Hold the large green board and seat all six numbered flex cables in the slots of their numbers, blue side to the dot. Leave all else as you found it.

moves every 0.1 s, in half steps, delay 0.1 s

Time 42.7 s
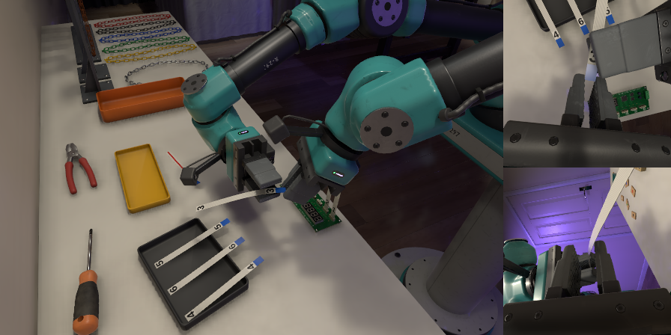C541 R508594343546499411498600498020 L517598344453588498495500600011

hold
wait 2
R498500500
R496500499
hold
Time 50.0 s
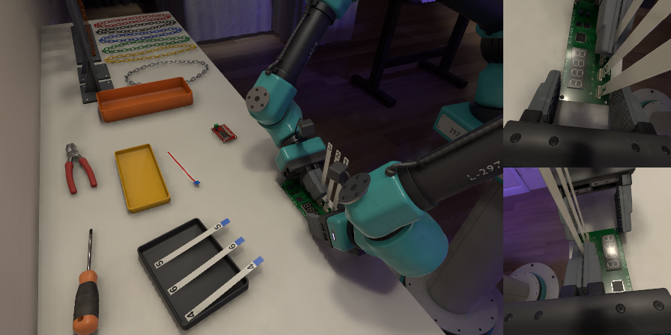C541 R536621367540540417410500457000 L537626357467561572591500542059

hold
R500500500
R497498506 L503498494
R493496515 L507492485
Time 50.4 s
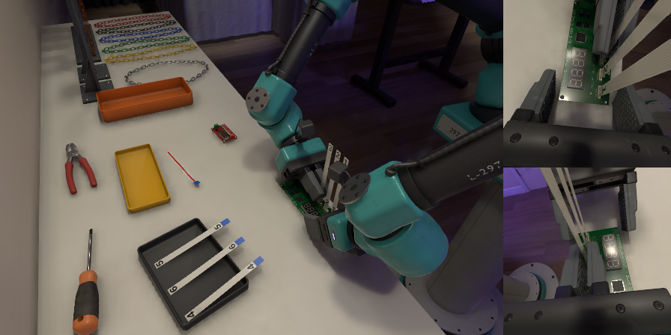C541 R536621367540540417410500457006 L537626357467561572591500542069

R489492524 L511486476
R484490530 L513484472
R487492524 L512488478
R494496513 L506494487
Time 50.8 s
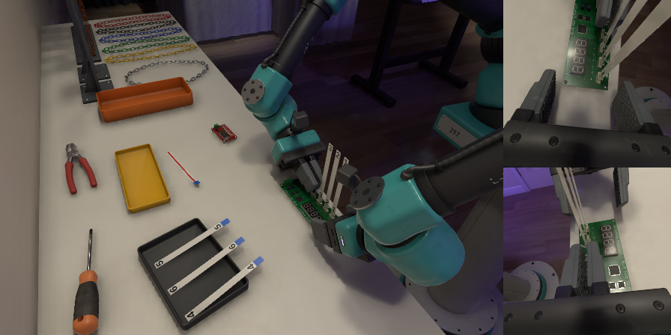C541 R533620372539540417410500457006 L539623352467561572591500542069

hold
hold
hold
R489474502500500498514 L494490491500492500460
R477450504501502492500 L487480481502484500460
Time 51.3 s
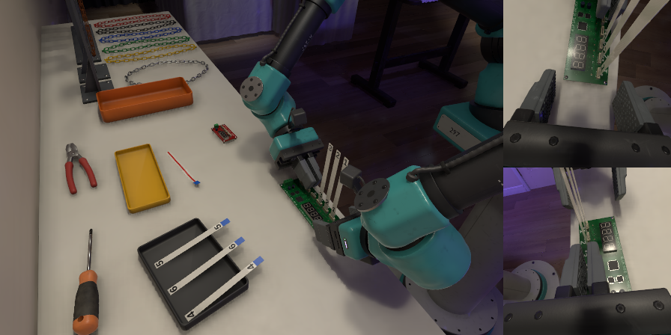C541 R533619373540540417410500457006 L540622351467561572591500542069

R462438497507506471500 L484474475506466501460
R453442489514510446500 L481476472508448501460
R455454482516512434500 L479474468506440499500
R461470479517514430500 L479474468505438495500
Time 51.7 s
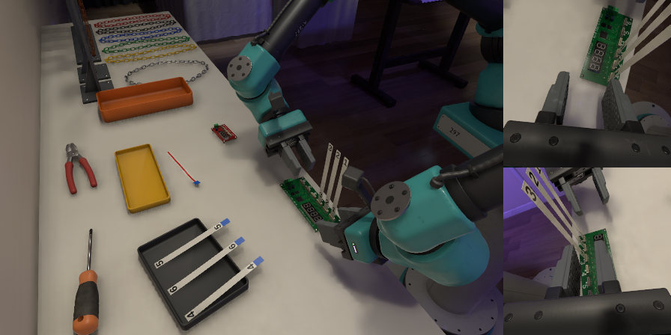C541 R525607373544536418410522461020 L536618346450559563577498563037

R464478477517514428500 L480474466502436490500
R462478477517514428500 L476474465498438487500
R462478475517516428500 L470474462487442483500
R462480477517516432500 L466478463477448480500
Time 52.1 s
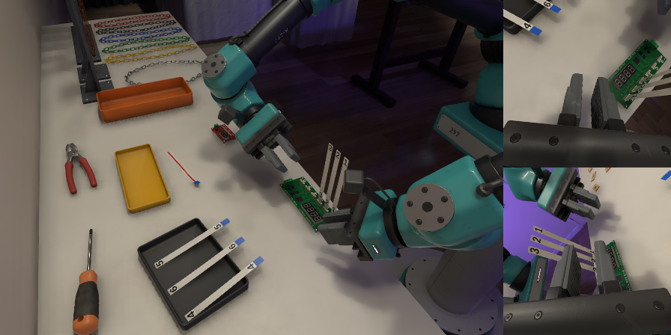C541 R517601368551521417432569475020 L531612339430562535540494591015

R467484482512512443500 L462486477475452481500
R474486485511510453500 L458496486478454486500
R478486486510508459500 L456502494480456488500
R480488486509508463500 L460506499491452484500
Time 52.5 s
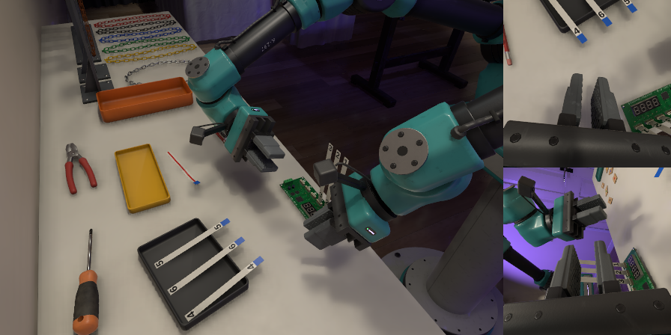C541 R509597363550507413470595490020 L522610333434575494500508600015

R480490488508508465500 L461510503506444479500
R481490490508506469500 L459512503516438477500
R485494491504504476500 L460514505523438476500
R491496494503504486500 L466514508525448476500
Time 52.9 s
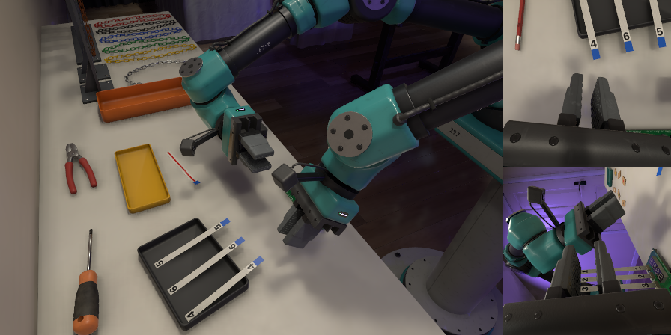C541 R506595361547501412492600497020 L515611333452584476465507594015

L474518509524462480500
L483526505517476487500
R500500500500500500500 L491532502507488493500
L498526502
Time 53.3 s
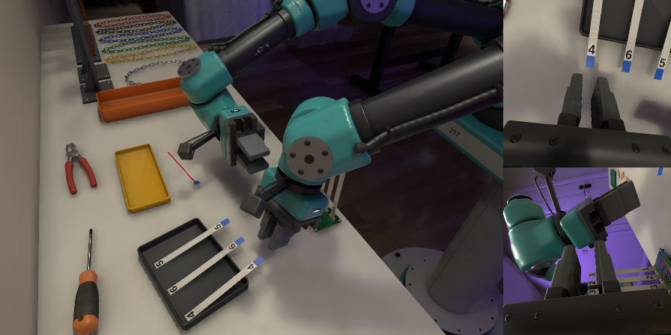C541 R504594361545499411498600498020 L509616335473594479439500579015

hold
hold
hold
L496520497
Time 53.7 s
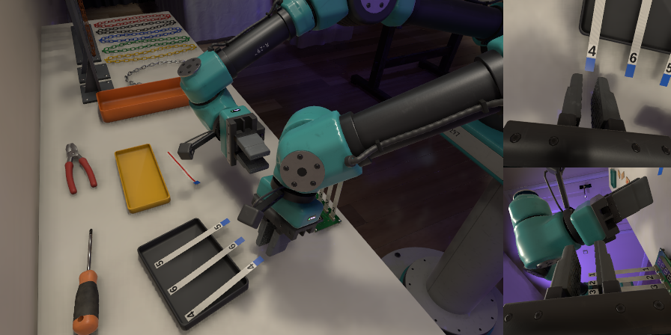C541 R504594361545499411498600498020 L509619335474594479438500578015

L494538497
L496538497
L496522497
L498510498
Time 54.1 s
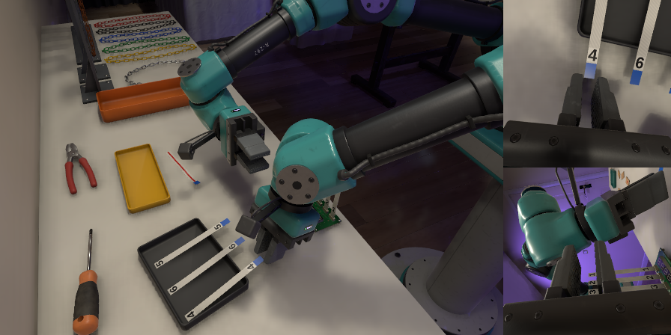C541 R504594361545499411498600498020 L508625334474594479438500578015

hold
L500500500
hold
L500500500500498500497
L500500500500498500496
